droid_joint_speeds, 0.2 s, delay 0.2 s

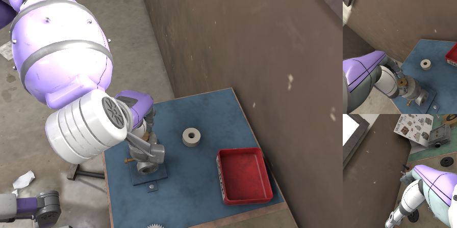R joints 88 107 -28 141 -117 66 -18, 468 -352 270, 88 37 -29, 26 -90 -36, 96, tips 15 -12 123, 21 106 124, 4 106 125, -13 107 122. L joints 151 4 -101 91 95 -110 140, 491 -14 139, 0 0 -100, -50 -86 0, 19, tips 17 -28 124, 24 -63 126, 6 -62 125, -11 -43 56. Torso joints 321. Camera 470 -280 611, 16 52 -84, 96 -28 1

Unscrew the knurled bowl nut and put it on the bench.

[0.00, 0.00, -0.01, 0.00, 0.00, -0.01, 0.00, 0.00, 0.000, 0.000, 0.000, 0.000, 0.000, 0.000, 0.000, 0.000, 0.000, 0.000, 0.000, 0.000, -0.09, -0.16, -0.02, -0.43, -0.32, 0.21, -0.67, 0.96, -0.005, 0.000, 0.000, 0.000, 0.000, 0.000, 0.000, 0.000, 0.000, 0.000, 0.000, 0.000, 0.000]
